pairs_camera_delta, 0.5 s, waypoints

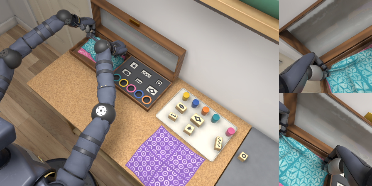R -123 -203 1302, -8 39 92, 65 -68 35, 0, tips 15 38 125, 17 52 126, 7 45 63, -10 43 56, -22 42 51. L -260 -324 1370, 12 52 84, -63 69 -34, 0, tips 16 -38 126, 18 -52 126, 7 -45 63, -10 -43 56, -22 -42 51. Base. Camera 1081, 2 -51 -86

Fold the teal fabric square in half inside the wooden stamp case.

R: position x=-1 y=-3 z=-12 rotation rx=-0.6 ry=+0.1 rz=-0.1 thumb thumb_x=+2 thumb_y=+17 thumb_z=-6 index index_x=+2 index_y=-15 index_z=-6 middle middle_x=+0 middle_y=+0 middle_z=+0 ring ring_x=+0 ring_y=+0 ring_z=+0 little little_x=+1 little_y=-1 little_z=+1 | L: position x=-2 y=-3 z=-12 rotation rx=-0.4 ry=-0.3 rz=+0.2 thumb thumb_x=+0 thumb_y=-19 thumb_z=-6 index index_x=+2 index_y=+16 index_z=-6 middle middle_x=+0 middle_y=+0 middle_z=+1 ring ring_x=+0 ring_y=+0 ring_z=+0 little little_x=+0 little_y=+0 little_z=+0
